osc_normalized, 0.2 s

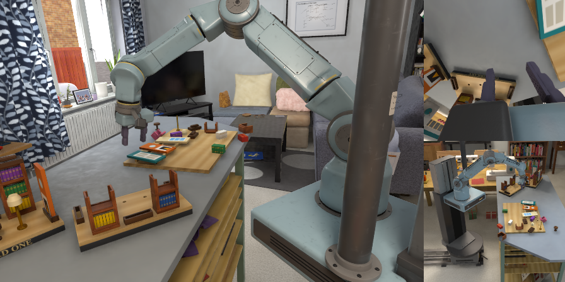R 530 385 138, 15 13 -98, 26 -96 -9, 50. Camera -281 599 393, 80 -50 -32, -54 -84 -4

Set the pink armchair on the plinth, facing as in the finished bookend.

[0.242, -0.182, -0.031, 0.021, -0.052, 0.086, -0.40]
